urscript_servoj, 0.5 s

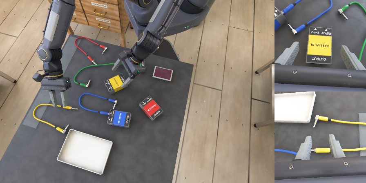R joints 64 34 -3 80 71 31 81, 418 -717 76, 72 -25 -65, -42 -90 -12, 36. L joints -64 77 -15 58 42 30 127, 384 -424 85, 9 -64 -76, -99 -14 1, 90. Torso joints 499. Camera 726 -466 766, -33 13 -93, 35 94 1
servoj([1.1108, 0.5988, -0.0523, 1.3975, 1.2340, 0.5442, 1.4110]) # right
rq_move(171) # right
servoj([-1.1162, 1.3513, -0.2697, 1.0167, 0.7272, 0.5263, 2.2092]) # left
rq_move(47) # left
set_torso([0.499])

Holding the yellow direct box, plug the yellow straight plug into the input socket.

servoj([1.1876, 0.7100, -0.0582, 1.1604, 1.0505, 0.9334, 1.3140]) # right
